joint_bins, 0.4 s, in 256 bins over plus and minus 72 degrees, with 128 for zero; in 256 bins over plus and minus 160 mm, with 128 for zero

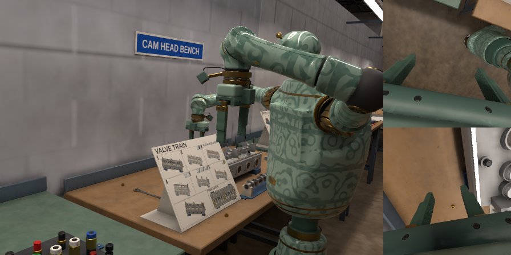R joints 51 94 -57 108 -120 94 122, 349 -511 170, 0 0 -100, -71 71 0, 49. L joints 130 65 -104 102 -120 132 -51, 425 364 388, 0 0 -100, -64 -77 0, 110. Torso joints 370. Base. Camera 661 1163 534, -16 -97 -16, -99 16 6

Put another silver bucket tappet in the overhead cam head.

134 94 130 124 100 150 142 113 128 128 128 128 128 128 128 255 128 128 128 128
